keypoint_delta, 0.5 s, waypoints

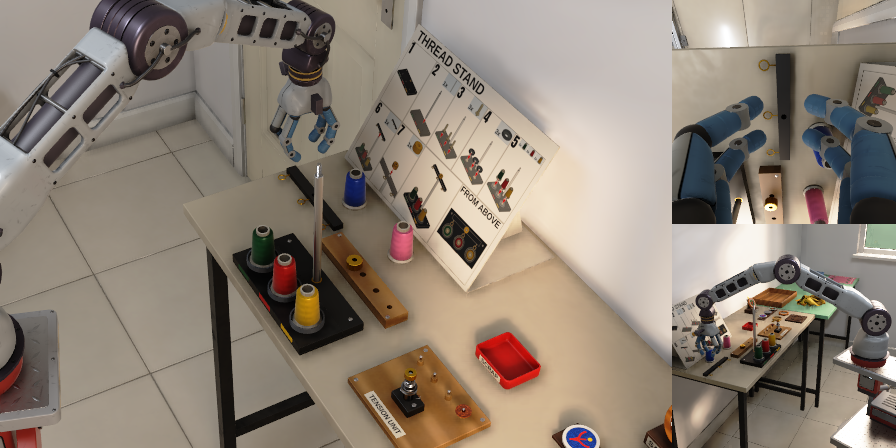R -25 1260 1634, 0 100 1, 87 0 49, 36, tips 18 -26 147, 18 26 147, -18 26 147, -18 -26 147. Camera 1363, 2 66 75, 100 -3 0

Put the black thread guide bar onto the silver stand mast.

R499577500496501499505501502t500501500i500499500m500498500r500501500
